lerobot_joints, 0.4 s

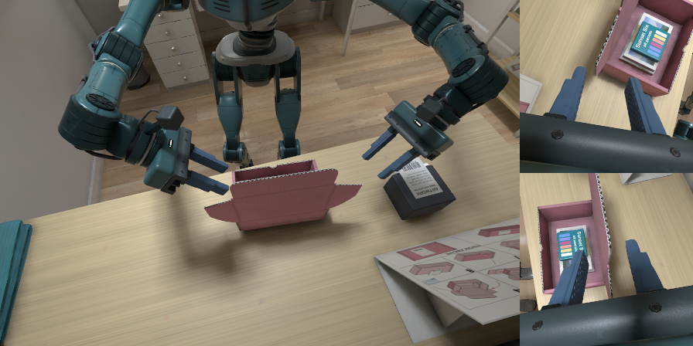R joints 80 12 -46 44 92 -87 -74, 635 -36 305, 4 71 -70, 97 13 19, 42. L joints 62 53 -48 79 100 -75 -51, 576 275 236, 30 -60 -74, -92 -39 -5, 43. Torso joints 426. Base. Camera 858 63 697, -50 -6 -86, 0 100 -7
{"right_j1.pos": 80.2, "right_j2.pos": 11.5, "right_j3.pos": -46.5, "right_j4.pos": 44.4, "right_j5.pos": 91.7, "right_j6.pos": -86.9, "right_j7.pos": -73.6, "right_grip.pos": 38, "left_j1.pos": 62.0, "left_j2.pos": 53.3, "left_j3.pos": -47.6, "left_j4.pos": 79.4, "left_j5.pos": 99.8, "left_j6.pos": -75.4, "left_j7.pos": -50.8, "left_grip.pos": 39, "t1.pos": 425.7, "forward.pos": 0.0, "left.pos": 0.0, "turn_left.pos": 0.0}

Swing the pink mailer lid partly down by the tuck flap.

{"right_j1.pos": 79.8, "right_j2.pos": 5.7, "right_j3.pos": -47.4, "right_j4.pos": 36.9, "right_j5.pos": 89.6, "right_j6.pos": -82.7, "right_j7.pos": -77.1, "right_grip.pos": 38, "left_j1.pos": 62.0, "left_j2.pos": 53.3, "left_j3.pos": -47.7, "left_j4.pos": 79.3, "left_j5.pos": 99.7, "left_j6.pos": -75.4, "left_j7.pos": -50.9, "left_grip.pos": 36, "t1.pos": 425.7, "forward.pos": 0.1, "left.pos": 0.0, "turn_left.pos": 0.0}
